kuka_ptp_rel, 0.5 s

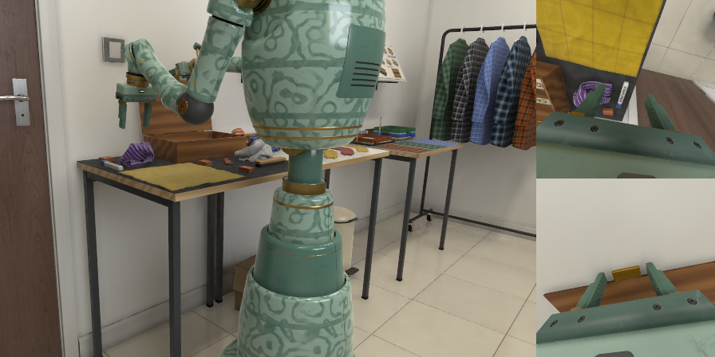R joints 63 8 -53 51 -3 -41 -105, 776 -120 1117, 97 2 -24, 2 -100 0, 70. L joints 21 4 1 105 62 -145 59, 465 263 960, 20 0 -98, -1 100 0, 70. Torso joints 436. Base. Camera -699 949 1094, 65 -73 -22, -74 -67 4

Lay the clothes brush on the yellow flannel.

R: PTP_REL {A1 -8.97, A2 8.02, A3 3.00, A4 27.05, A5 19.97, A6 -24.93, A7 -4.68}
R: GRIP(79.9)
